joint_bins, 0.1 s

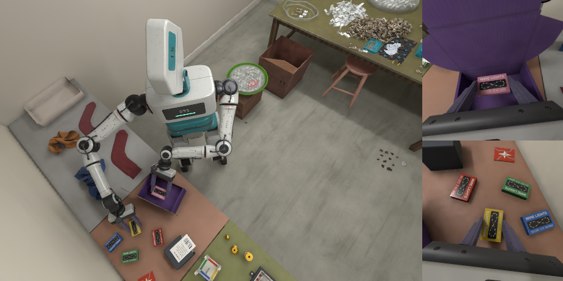R joints 71 63 -96 78 -95 38 3, 585 -421 17, 45 12 -88, 24 -97 0, 53. L joints 57 -12 -90 88 -165 76 68, 433 -242 95, 61 -39 -69, -55 -83 -1, 86. Torso joints 377. Base. Camera 739 90 1280, -43 1 -90, 17 98 -7

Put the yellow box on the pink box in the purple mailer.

128 128 128 128 128 128 128 97 131 126 116 121 129 120 138 163 127 128 128 128
